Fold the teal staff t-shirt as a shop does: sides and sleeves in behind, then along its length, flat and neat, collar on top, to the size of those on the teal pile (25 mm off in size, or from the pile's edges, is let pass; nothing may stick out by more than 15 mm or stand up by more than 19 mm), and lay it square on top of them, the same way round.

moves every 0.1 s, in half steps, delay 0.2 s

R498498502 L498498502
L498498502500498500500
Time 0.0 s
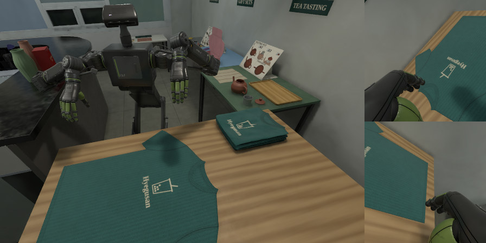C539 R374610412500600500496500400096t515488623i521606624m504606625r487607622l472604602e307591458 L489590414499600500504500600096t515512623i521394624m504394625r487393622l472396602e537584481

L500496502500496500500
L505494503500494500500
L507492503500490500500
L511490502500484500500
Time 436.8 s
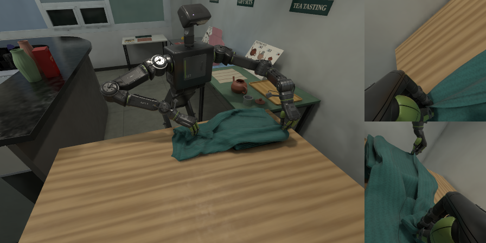C539 R513658427538592495586463466000t515538625i521551626m504550626r487547622l472549609e401599442 L633649420500600500475500597000t515462625i520448626m504450626r488453622l472451610e632604520

hold
hold
R500498502
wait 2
R500496502500500502500t501514496i500492497l500501500
R498492502501500504500t501508497i500497499m500502499r500504500l499505500
R498492502503500504500t500498499i500507500m500510500r499514501l499512501
R497494505503500504500t500491499i500512500m500511500r500516500l500517500
Rt500489499i500515500m500512500r501511500
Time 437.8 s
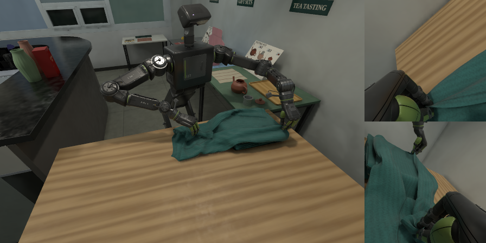C539 R513657427536593496587464466000t515537625i521551626m504552625r487550622l472552609e402599442 L633649420500600500475500597000t515462625i520448626m504450626r488453622l472451610e632604520

Ri500511499m500508500r501508499l501506499
Rt500496500l500504500
Ri500501499l500503500
hold
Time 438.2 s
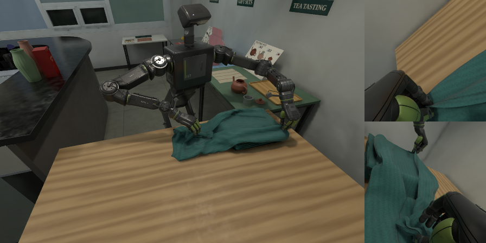C539 R513657428535594496587466466023t515528624i521566625m504565625r488565622l472566609e402598442 L633649420500600500475500597000t515462625i520448626m504450626r488453622l472451610e632604520

hold
Ri500500501
R494494503501500504500
R487486504503500508500
R479478506506500511500
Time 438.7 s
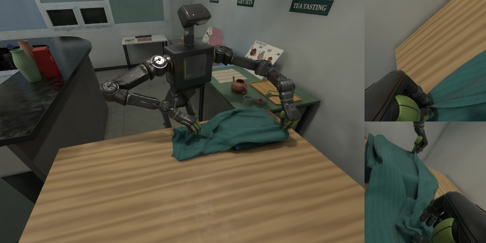C539 R512656428534594497588467465025t515527624i521567626m504566625r488567621l472569609e402598442 L633649420500600500475500597000t515462625i520448626m504450626r488453622l472451610e632604520

R476472502509502515500
R475466498509502517500
R475462494509502517500
R474456492509504517500
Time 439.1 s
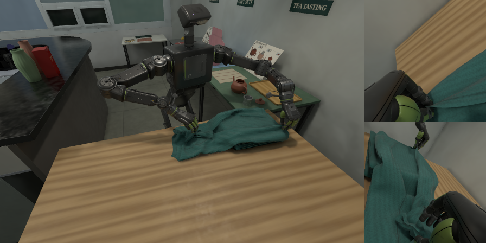C539 R507651428524597502590478463025t515527624i521567626m504566625r488567621l472569609e399592443 L633649420500600500475500597000t515462625i520448626m504450626r488453622l472451610e632604520

R474452488509504517500
R476450488509502517500
R475450486509502517500
R477452484509502517500
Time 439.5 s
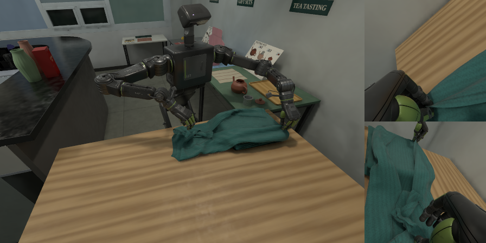C539 R501641425512599508591492460025t515527624i521567626m504566625r488567621l472569609e398588444 L633649420500600500475500597000t515462625i520448626m504450626r488453622l472451610e632604520

R479454483509502515500
R483456483508502513500
R485460482508500513500
R487464484508500511500
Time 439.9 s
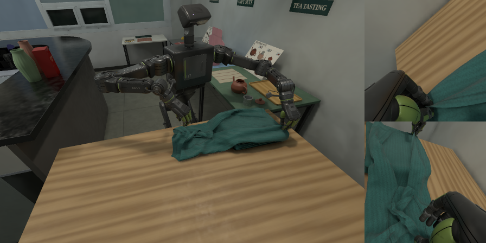C539 R495631421500599514591505459025t515527624i521567626m504566625r488567621l472569609e399586443 L633649420500600500475500597000t515462625i520448626m504450626r488453622l472451610e632604520

R489468486506500509500
R492476489503500506500
Re504492499
hold
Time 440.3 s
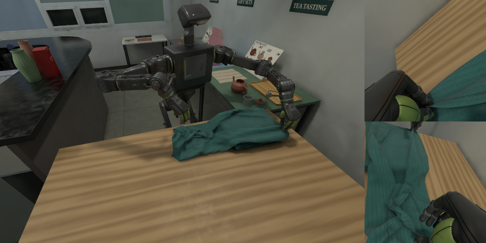C539 R493625418494598518590513459025t515527624i521567626m504566625r488567621l472569609e402585440 L633649420500600500475500597000t515462625i520448626m504450626r488453622l472451610e632604520

hold
hold
hold
L500500500
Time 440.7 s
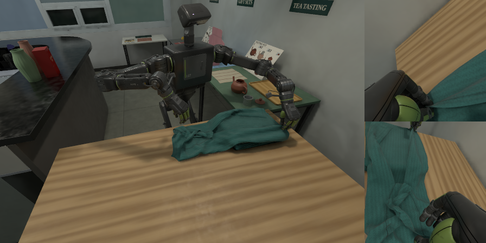C539 R493625418494598518590513459025t515527624i521567626m504566625r488567621l472569609e402584440 L633649420500600500475500597000t515462625i520448626m504450626r488453622l472451610e632603520

L502504500
L504506499
L504506499
hold
hold
